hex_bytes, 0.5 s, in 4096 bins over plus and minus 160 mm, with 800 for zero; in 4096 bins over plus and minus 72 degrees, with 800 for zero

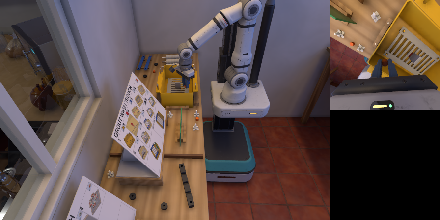R 61 819 1108, 1 100 0, -58 1 82, 17. Base. Camera 964, -5 67 74, 100 8 0

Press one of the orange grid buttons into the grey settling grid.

7A9850B367F78038C9FFF800800800
